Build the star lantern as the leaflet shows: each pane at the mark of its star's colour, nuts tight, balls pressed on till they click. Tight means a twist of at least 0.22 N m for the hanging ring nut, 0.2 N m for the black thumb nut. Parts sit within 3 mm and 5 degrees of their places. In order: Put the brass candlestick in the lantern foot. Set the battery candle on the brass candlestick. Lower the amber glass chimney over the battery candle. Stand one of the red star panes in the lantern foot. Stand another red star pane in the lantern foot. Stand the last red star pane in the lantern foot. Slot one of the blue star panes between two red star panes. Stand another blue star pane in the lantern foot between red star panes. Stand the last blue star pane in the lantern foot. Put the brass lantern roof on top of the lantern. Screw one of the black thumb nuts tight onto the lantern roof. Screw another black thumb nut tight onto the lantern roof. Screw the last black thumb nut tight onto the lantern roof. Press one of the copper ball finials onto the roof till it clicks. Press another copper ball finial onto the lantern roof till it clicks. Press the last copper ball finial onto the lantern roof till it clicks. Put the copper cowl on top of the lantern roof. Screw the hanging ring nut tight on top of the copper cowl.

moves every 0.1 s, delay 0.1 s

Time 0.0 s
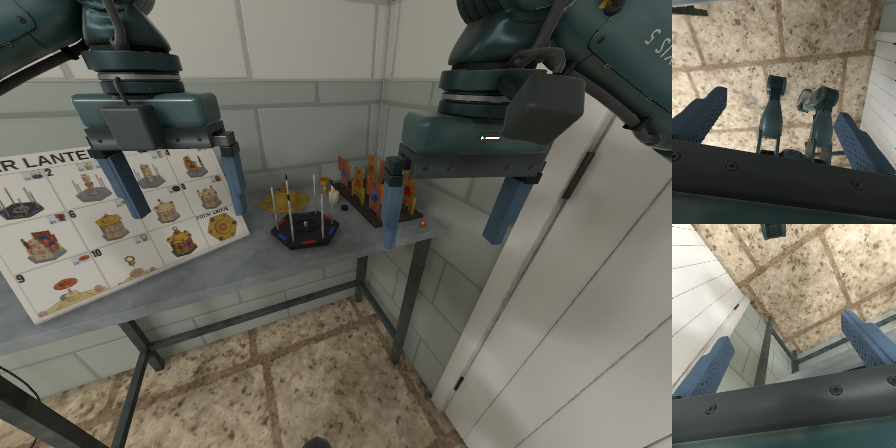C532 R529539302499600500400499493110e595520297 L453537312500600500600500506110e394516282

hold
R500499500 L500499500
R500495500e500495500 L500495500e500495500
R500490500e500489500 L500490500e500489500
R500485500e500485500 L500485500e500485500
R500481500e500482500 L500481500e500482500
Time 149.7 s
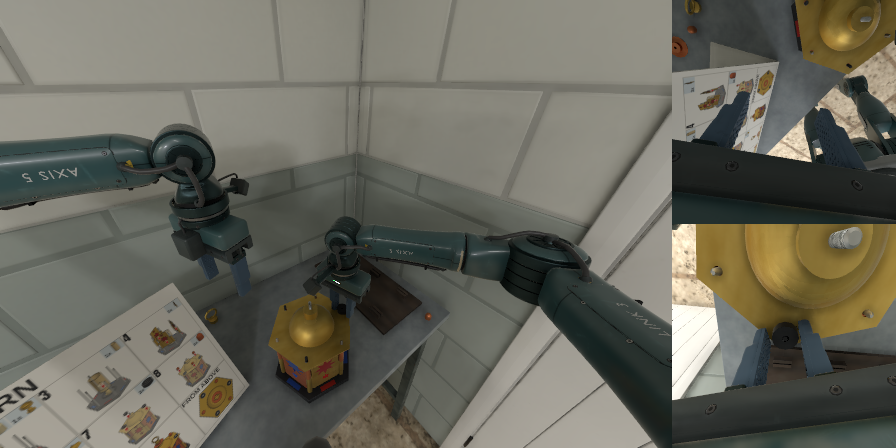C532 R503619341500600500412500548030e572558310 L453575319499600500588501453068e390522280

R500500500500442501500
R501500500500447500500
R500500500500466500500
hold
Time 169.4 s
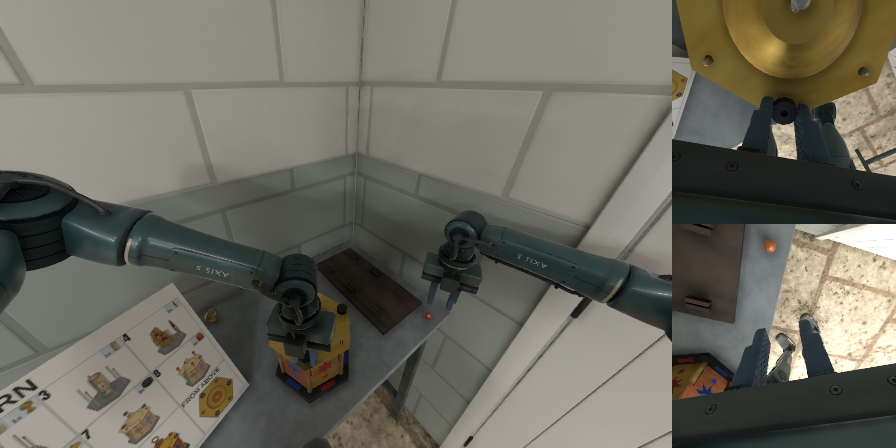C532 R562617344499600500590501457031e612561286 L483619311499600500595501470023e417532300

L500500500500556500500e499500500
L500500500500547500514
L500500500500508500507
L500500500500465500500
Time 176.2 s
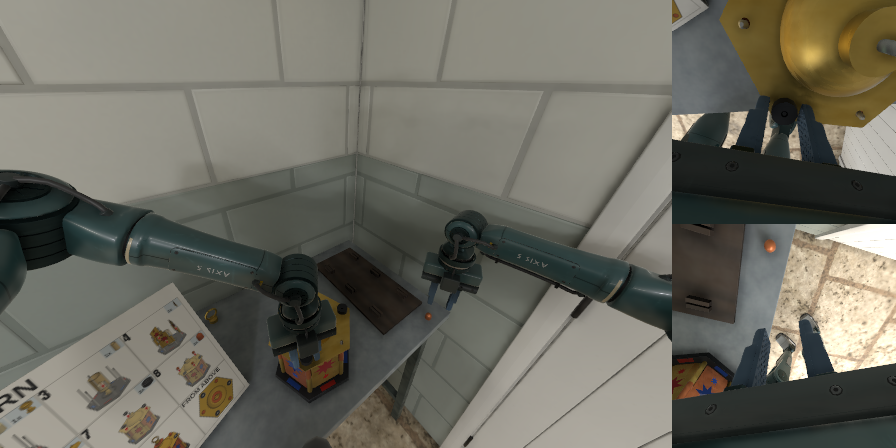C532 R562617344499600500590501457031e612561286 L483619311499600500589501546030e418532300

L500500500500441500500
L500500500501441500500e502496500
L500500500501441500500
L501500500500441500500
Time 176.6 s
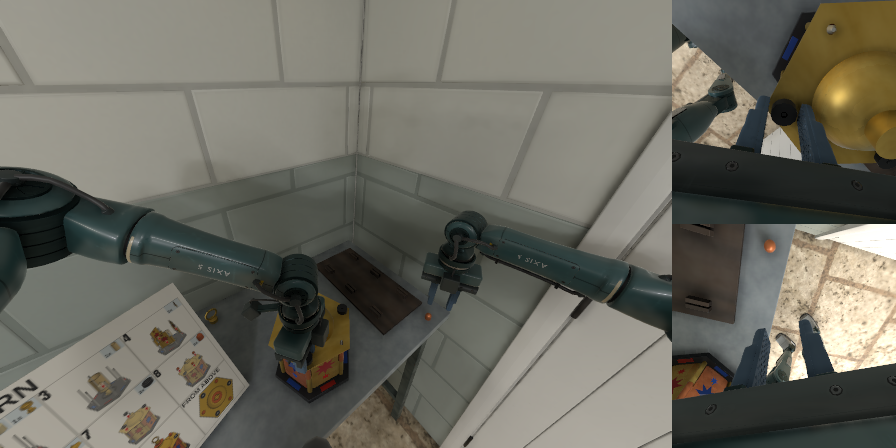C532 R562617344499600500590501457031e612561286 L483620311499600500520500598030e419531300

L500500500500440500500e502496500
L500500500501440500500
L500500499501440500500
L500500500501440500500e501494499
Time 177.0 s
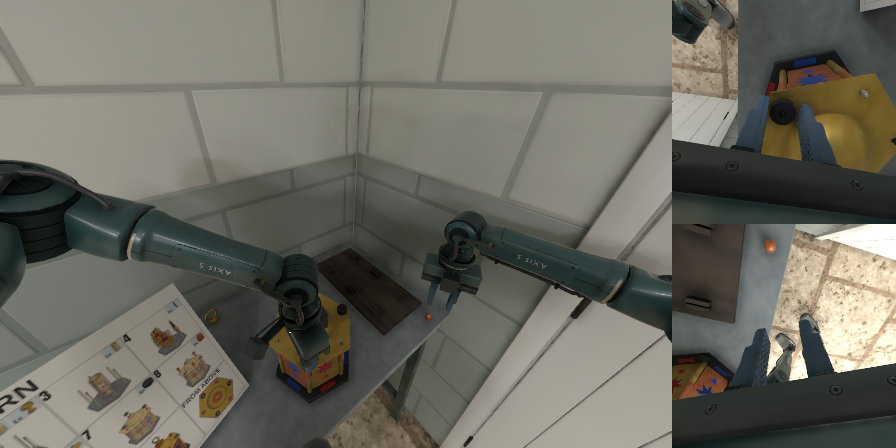C532 R562618344499600500590501457031e612561286 L483620311499600500436499577030e419530300

L500500500500441500500
L500500500500441500500
L500500500501441500500
L500500500501440500500e505494500
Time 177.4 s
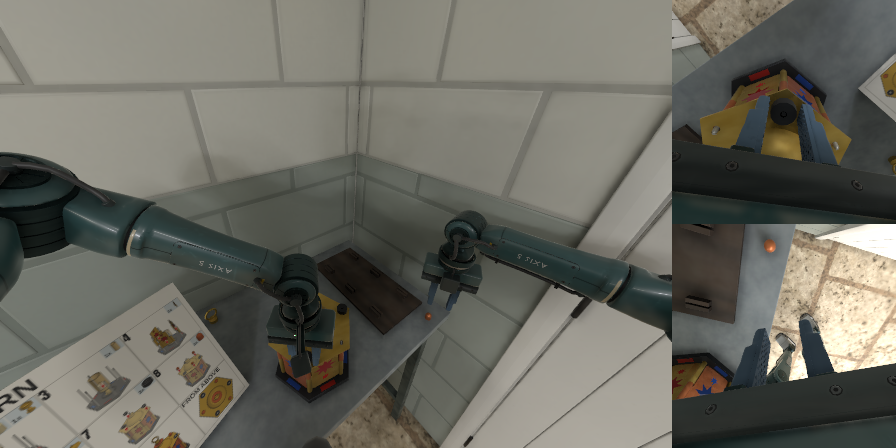C532 R562617344499600500590501457031e612561286 L483619311499600500400499499030e420528300

L500500500500440500500
L500500500500440500500
L500500500501440500500e503492499
L500500500501445500500
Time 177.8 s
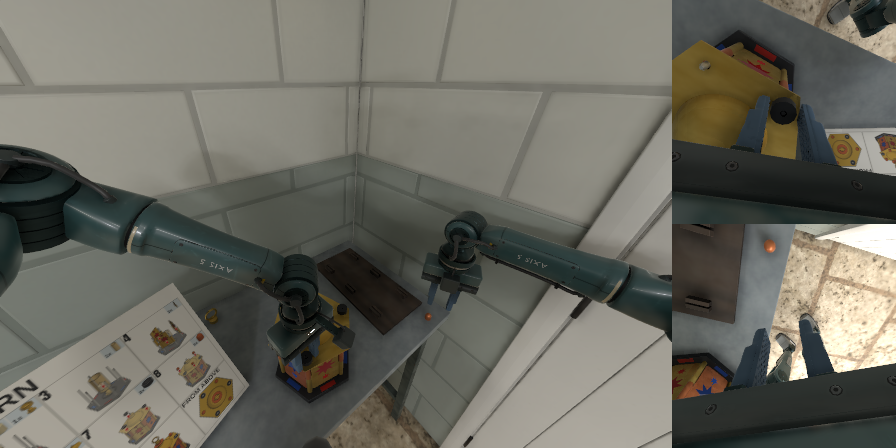C532 R562617344499600500590501457031e612561286 L483620311499600500438499421030e421526300

L500500500500466500500
L500500500500487500500
hold
hold
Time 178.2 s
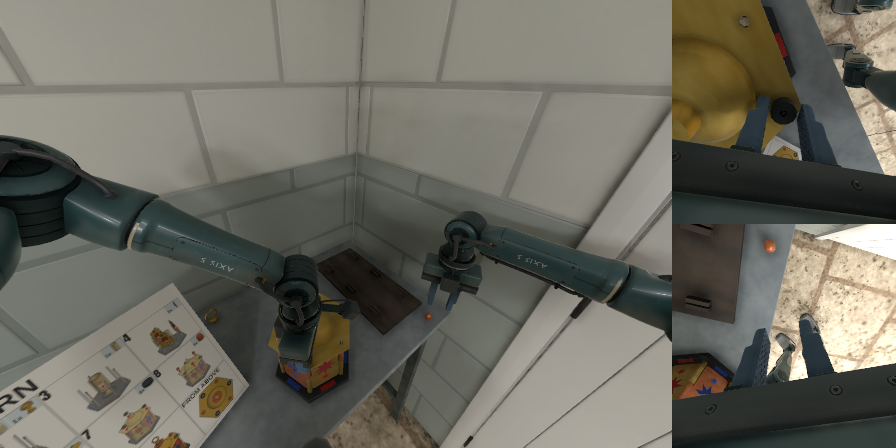C532 R562617344499600500590501457031e612561286 L483620311499600500487500401030e423524300

L500500500499525500488
L500500500499550500500
L499500500500559500500e496504500
L500500500500559500500
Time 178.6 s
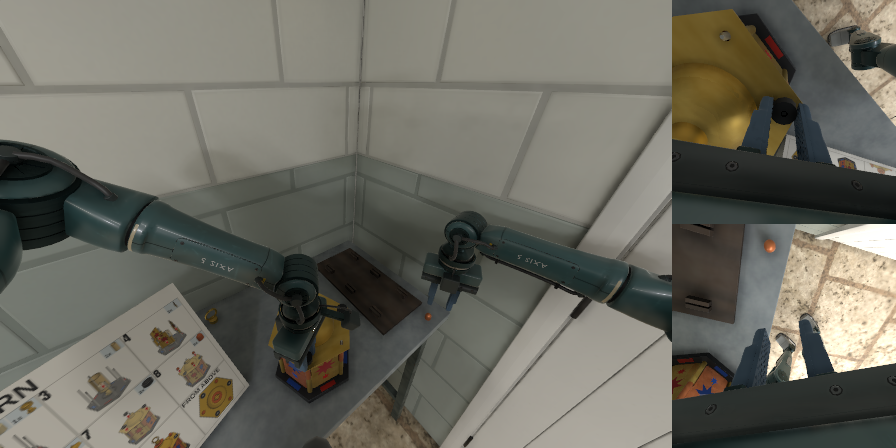C532 R562617344499600500590501457031e612561286 L483620311499600500453499412024e422525300

L500500500499560500500
L499500500499560500492
L499500499500560500500e498503500
L499500499500560500500
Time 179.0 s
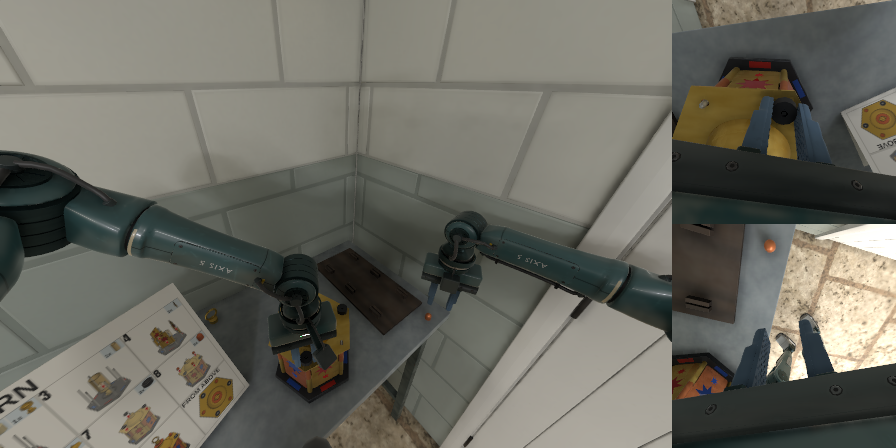C532 R562617344499600500590501457031e612561286 L483620311499600500402499481023e420528300

L499500499500560500500
L499500499499559500500
L499500500499559500500e499502500
L499500500500560500500
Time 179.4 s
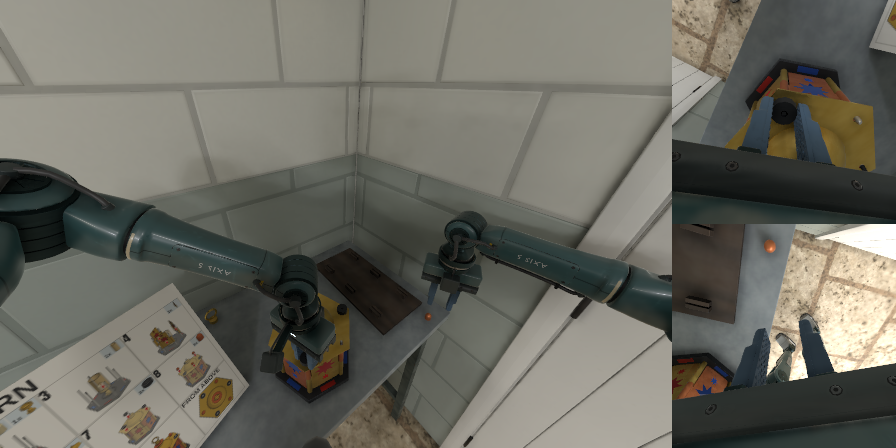C532 R562617344499600500590501457031e612561286 L483620311499600500424499565023e419530300

L499500500500560500500
L499500500500560501500
L499500500500560501500
L499500500499559501500e499501500
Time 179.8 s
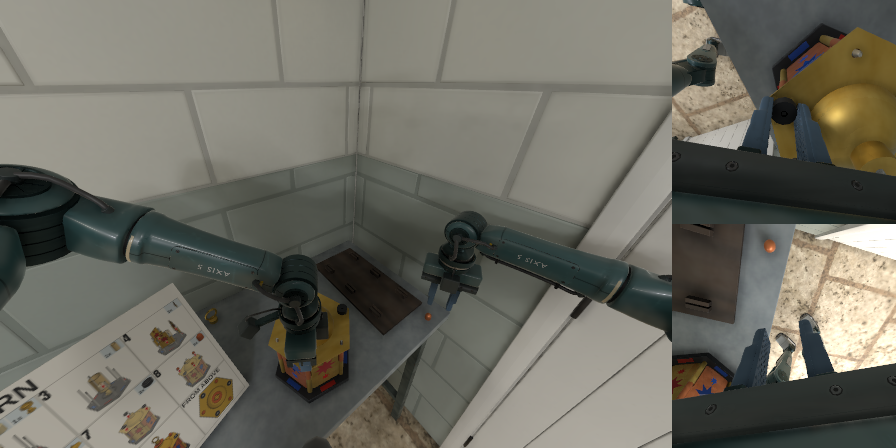C532 R562617344499600500590501457031e612561286 L483620311499600500503500600023e418531300

L499500500499560500500
L499500500500560500500
L499500500500560501500e499500500
L499500500500559501500
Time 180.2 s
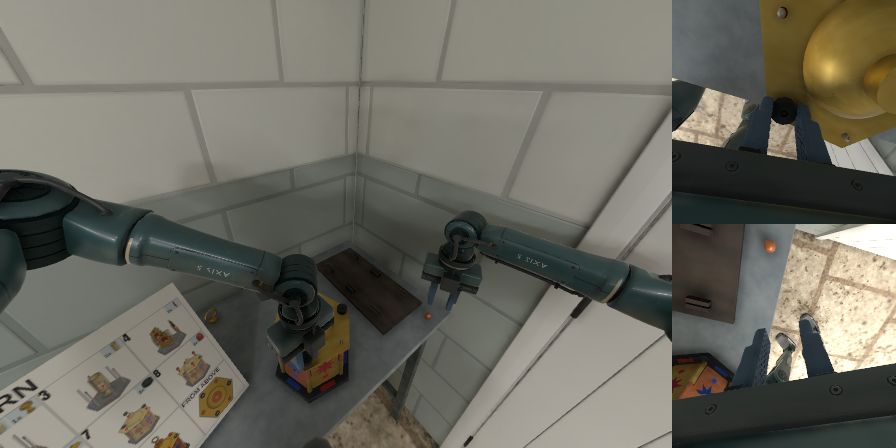C532 R562617344499600500590501457031e612561286 L483620311499600500580501560023e417532300

L499500500500560501500
L499500500499559501500
L499500500499560501500e500499500
L499500500500560501500
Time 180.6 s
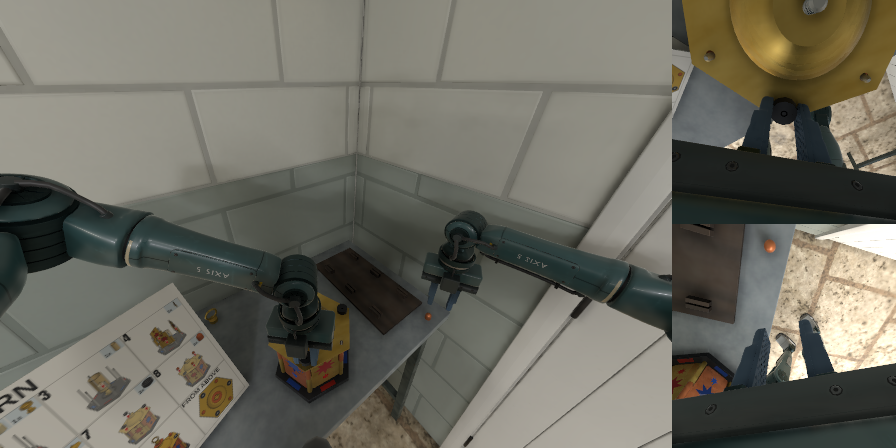C532 R562617344499600500590501457031e612561286 L483620311499600500597501476023e417533300

L499500500500559500500
L499500500500552500514
L499500500500511500507
L501500500500466500500e504497501
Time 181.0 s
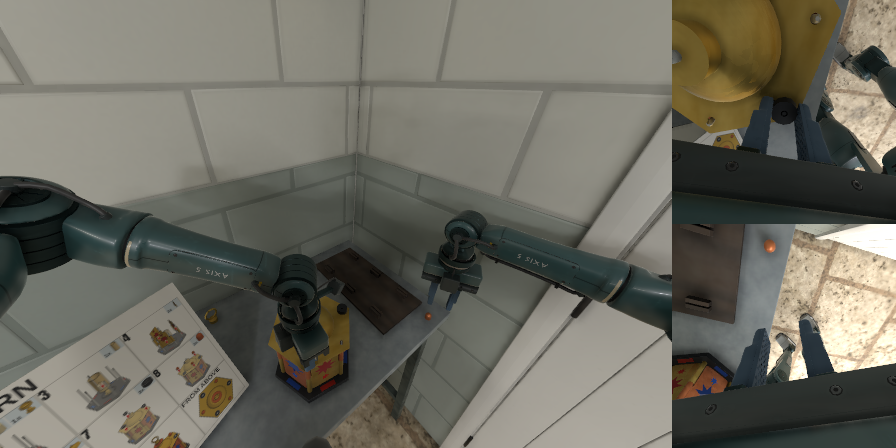C532 R562617344499600500590501457031e612561286 L483620311499600500546500411028e417534300

L501500500500444500500
L501500500500441500500
L500500500500441500500e502497500
L500500500501440500500
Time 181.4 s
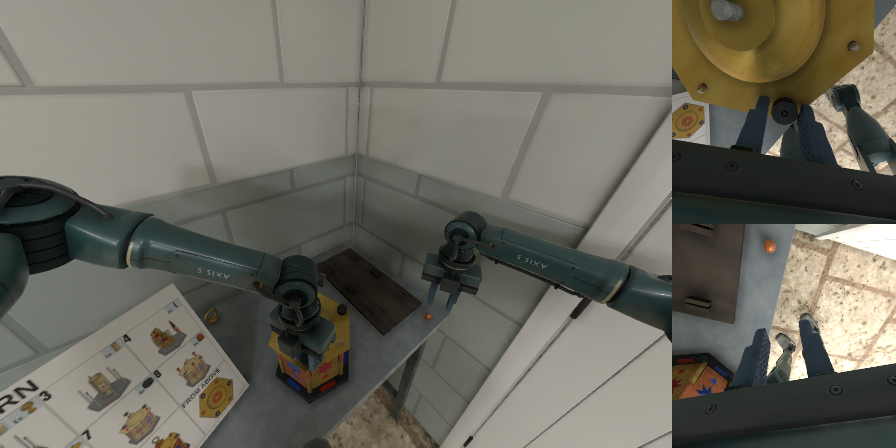C532 R562618344499600500590501457031e612561286 L483620311499600500591501458030e417534301

L500500500501440500500
L500500500500441500500
L500500500500441500500e501497500
L500500500500440500500
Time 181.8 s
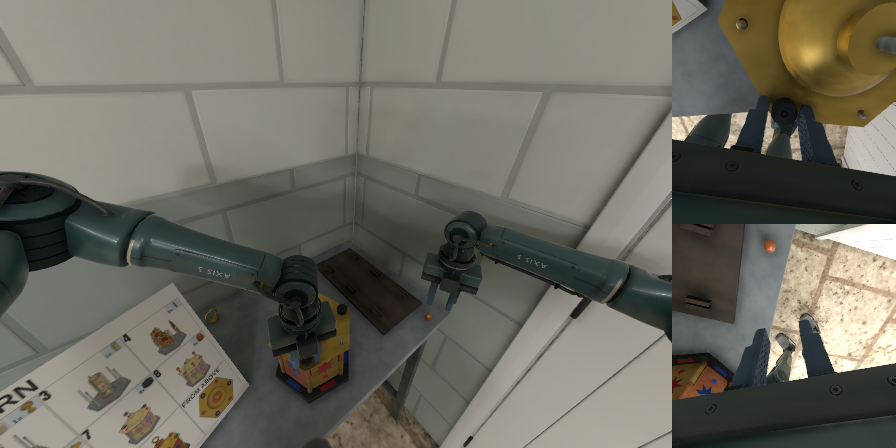C532 R562617344499600500590501457031e612561286 L483620311499600500590501544030e418533301

L500500500501440500500
L500500500501440500500e502497500
L500500500501440499500
L500499500500441499500e501495499
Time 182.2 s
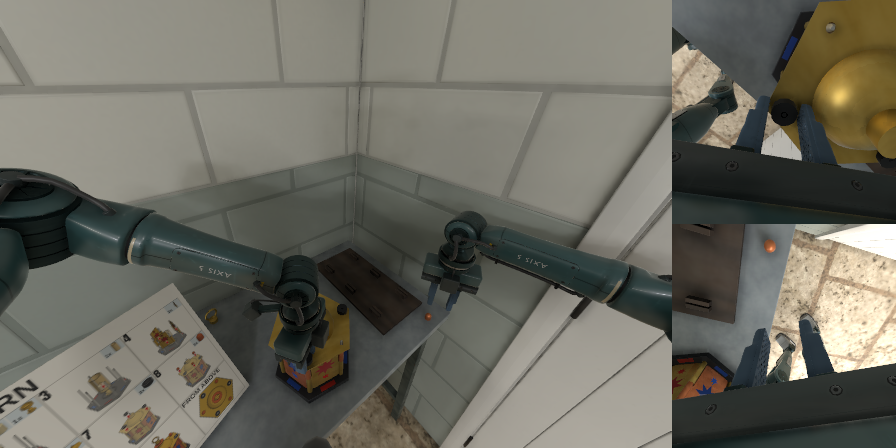C532 R562617344499600500590501457031e612561286 L483620311498600500521500598030e419531301

L500500500500441500500
L500500500500441500500
L500500500501440500500
L500500500501440500500e503495500
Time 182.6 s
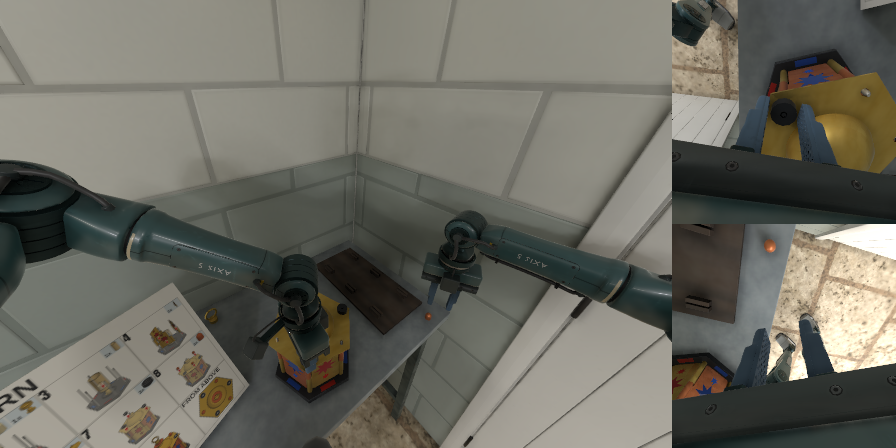C532 R562617344499600500590501457031e612561286 L483620311499600500438500578030e419530300

L500500500500440500500
L500500500500440500500
L500500500500440500500e503495500
L500500500500441500500
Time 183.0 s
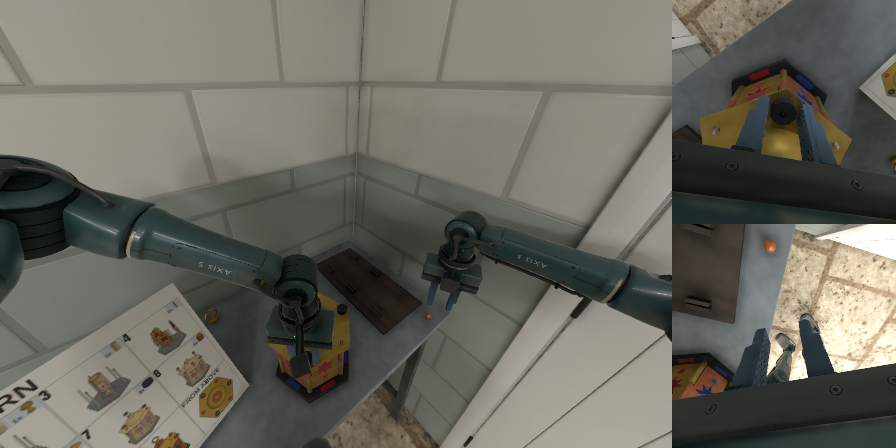C532 R562617344499600500590501457031e612561286 L483620311499600500400499500030e420528300

L500500500500440500500
L500500500501441500500
L500500500501441500500e505492499
L500500500500445500500
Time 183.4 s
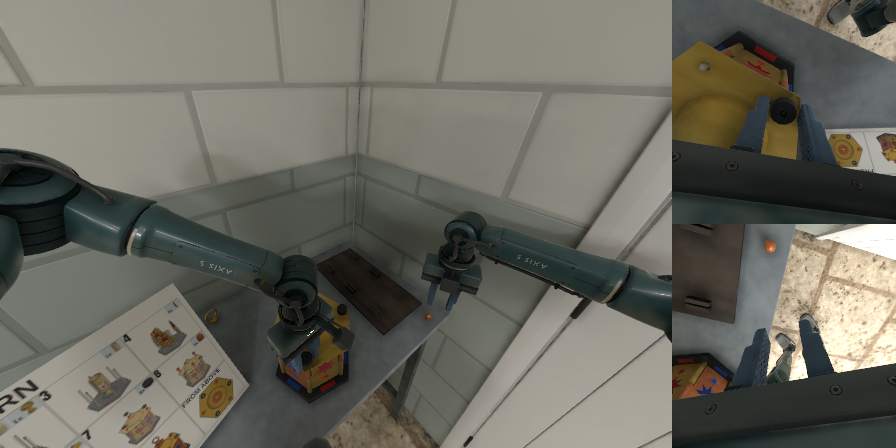C532 R562618344499600500590501457031e612561286 L483620311499600500437499422030e421527300

L500500500500465500500
hold
L500500500500498500500
hold
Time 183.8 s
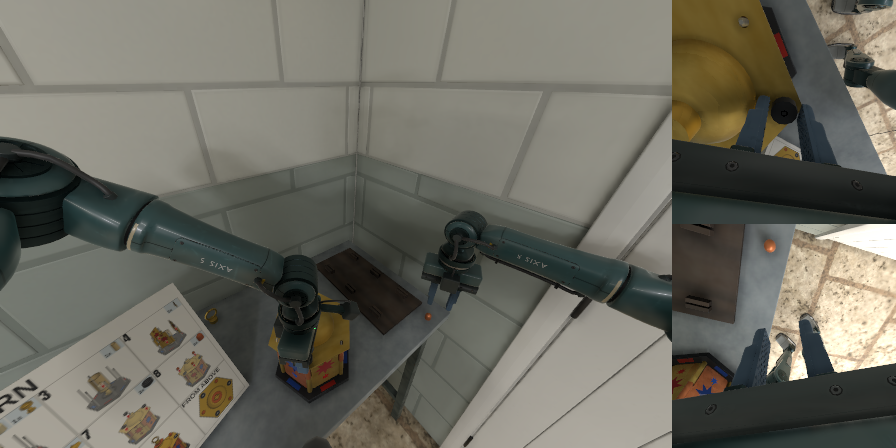C532 R562617344499600500590501457031e612561286 L483620311499600500485500401030e422524300

hold
L500500500500525500488
L500500500499550500500
L500500500499559500500
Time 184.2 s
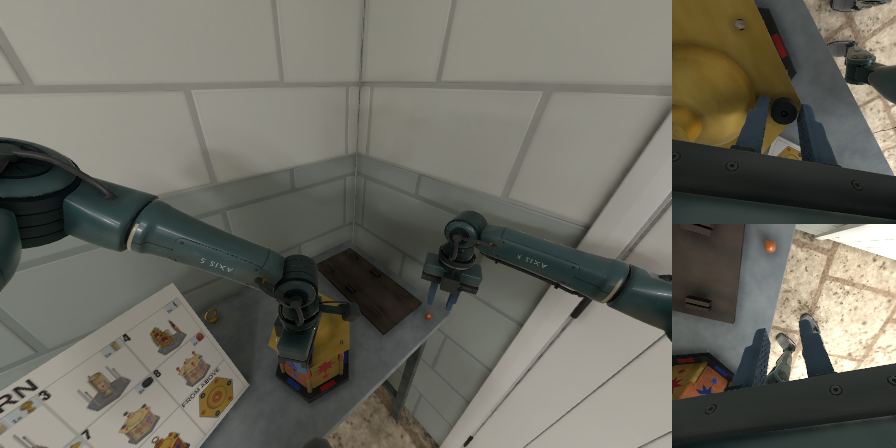C532 R562617344499600500590501457031e612561286 L483620311499600500472500404030e422525300

L500500499500559500500e497502500
L500500499500559500500
L500500499500560500500
L500500499500560500490
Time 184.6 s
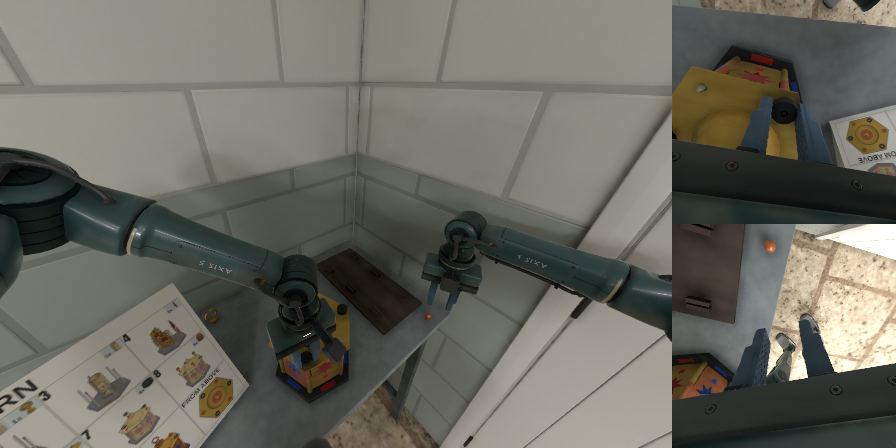C532 R562617344499600500590501457031e612561286 L483620311499600500408499461024e421527300

L499500499499559500500
L499500499499559501500e498501500
L499500499500560501500
L499500499500560500500
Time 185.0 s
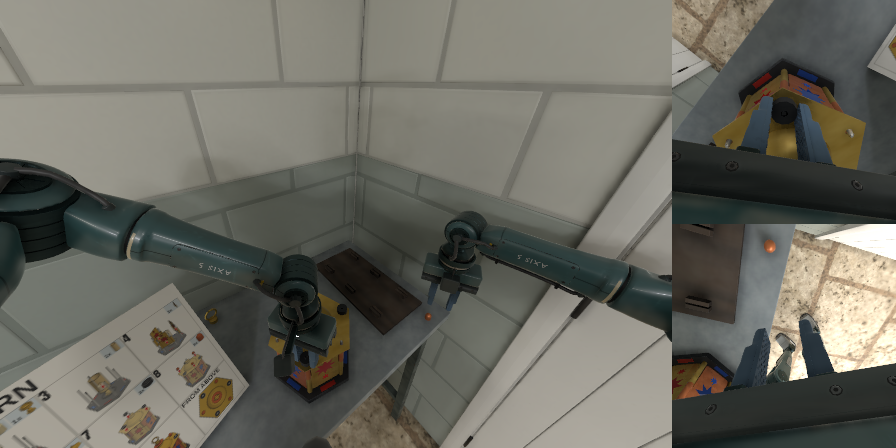C532 R562617344499600500590501457031e612561286 L483620311499600500412499547024e419529300

L499500499499560500500
L499500499499559500500
L499500500500560500500e500501500
L500500500500559500500
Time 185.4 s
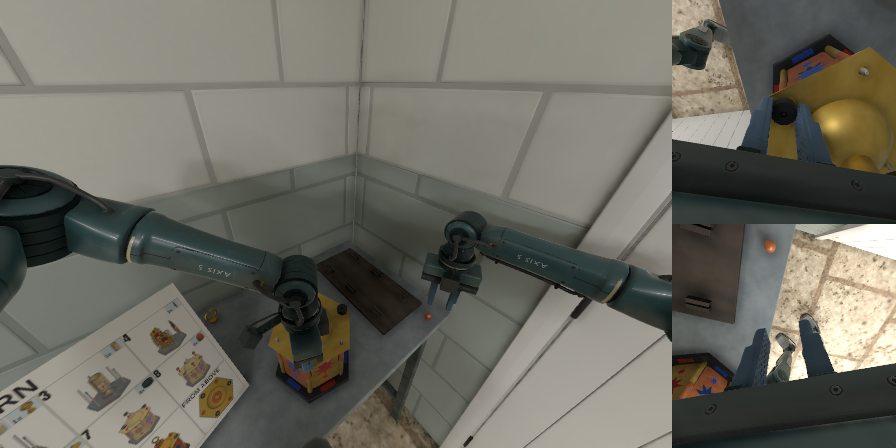C532 R562617344499600500590501457031e612561286 L483620311499600500482500598024e418531300

L500500500500559500500
L500500500500559500500
L500500499500560501500
L500500499500560501500e500499500
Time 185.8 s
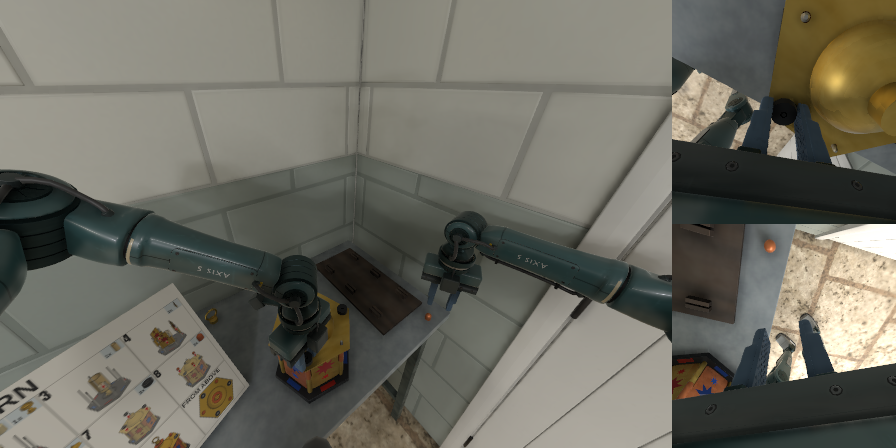C532 R562618344499600500590501457031e612561286 L483620311499600500565500576023e418532300

L500500499499560500500
L500500499499560501500
L499500499499559501500
L499500499499560501500e499500500
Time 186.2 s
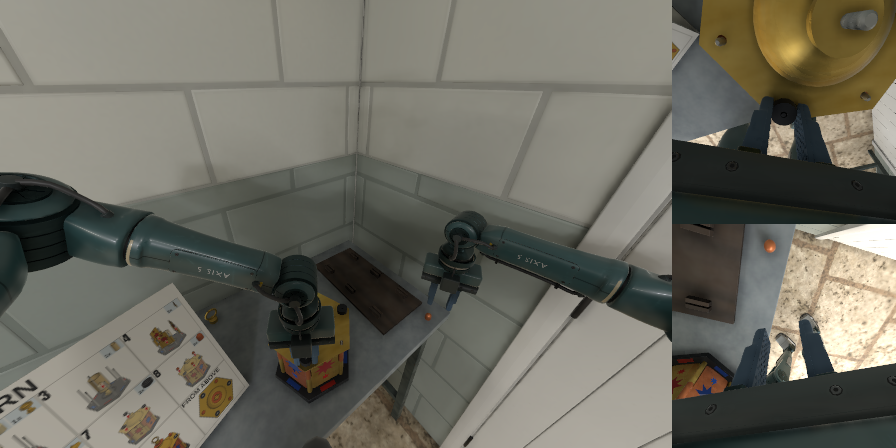C532 R562617344499600500590501457031e612561286 L483620311499600500600501497023e417533300

L499500499499560501500
L499500499500559501504
L499500499500551500515
L499500499500512500507e501498500
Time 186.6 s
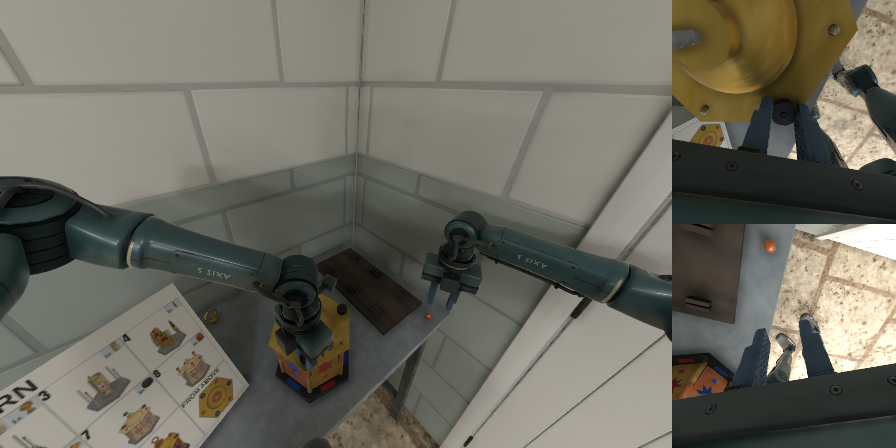C532 R562617344499600500590501457031e612561286 L483620311499600500561501421023e417534300

L500500500500468500500
L500500501500447501500
L500500501500443500500
L500500500500443500500e502496500
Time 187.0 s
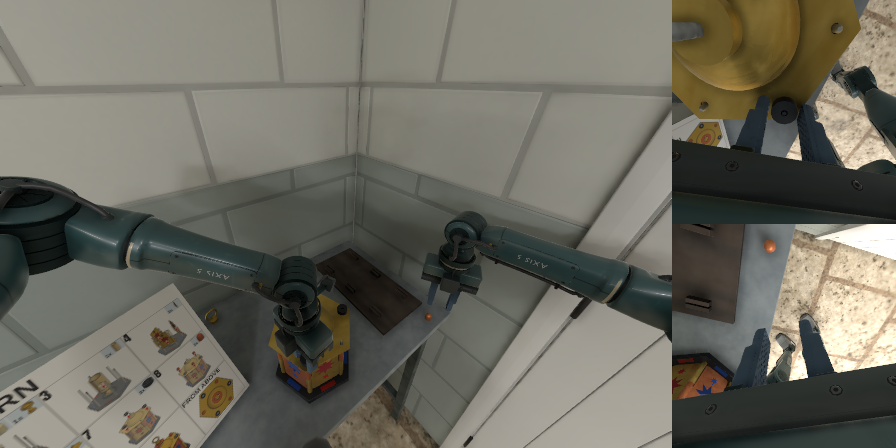C532 R562618344499600500590501457031e612561286 L483620311499600500578501437030e417534301

L500500500500444500500
L500499500501444500500
L500500500501443500500
L500500500500443500500e501497500
